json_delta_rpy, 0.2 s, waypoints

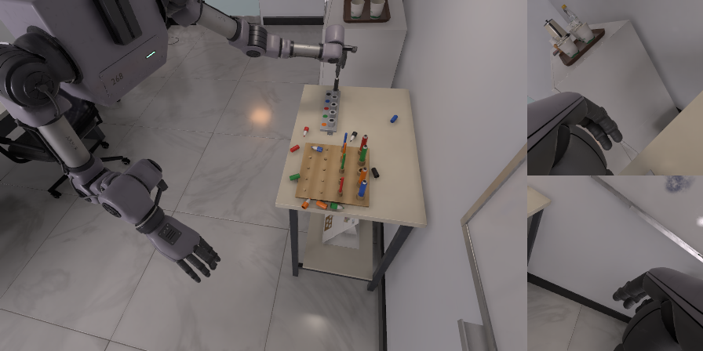R 380 -279 208, 0 0 -100, 100 0 0, 96, tips 15 -12 123, 26 105 124, 5 106 125, -16 106 122, -40 102 103. L 413 758 126, -1 0 -100, 8 -100 0, 47, tips 15 -15 125, 23 -77 125, 5 -77 125, -11 -40 66, -27 -37 60. Base. Camera 726 -431 849, -36 52 -77, 88 46 -10

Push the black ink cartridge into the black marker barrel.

{"right": {"position": {"x": -1.0, "y": -0.9, "z": -0.1}}, "left": {"position": {"x": -4.3, "y": -4.8, "z": -15.5}, "rotation": {"roll": 0.7, "pitch": 0.4, "yaw": 0.0}, "thumb": {"thumb_x": 1.1, "thumb_y": -0.5, "thumb_z": 0.4}, "index": {"index_x": 0.0, "index_y": -0.1, "index_z": 0.0}, "middle": {"middle_x": 0.0, "middle_y": -0.1, "middle_z": 0.0}, "ring": {"ring_x": -0.2, "ring_y": -0.1, "ring_z": -0.6}, "little": {"little_x": -0.1, "little_y": -0.4, "little_z": -0.1}}, "base": {"forward": 0.3, "left": 0.0, "turn_left": 0.0}}
